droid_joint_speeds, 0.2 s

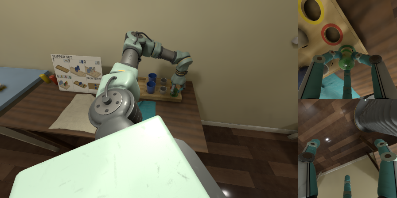R joints 96 49 -72 123 -125 135 116, 393 -223 278, 0 0 -100, 0 100 0, 142, tips 0 -82 147, 71 41 147, -71 41 147. L joints 100 68 -119 95 -112 83 -36, 452 465 75, 0 0 -100, 79 -61 0, 31, tips 0 21 146, 21 -13 146, -21 -12 146. Torso joints 371. Base. Head 65 50. Camera 58 71 602, 27 59 -77, 91 -42 0

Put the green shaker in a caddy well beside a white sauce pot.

[0.00, 0.00, 0.00, 0.00, 0.00, 0.00, 0.00, 0.00, 0.000, 0.000, 0.000, 0.000, 0.000, 0.000, 0.000, 0.000, 0.000, 0.00, 0.00, 0.00, 0.00, 0.00, 0.00, 0.00, 0.88, -0.005, 0.090, 0.045, 0.114, -0.071, 0.076, -0.112, -0.058, 0.067, 0.000, 0.000, 0.000, 0.00, 0.00, 0.00]
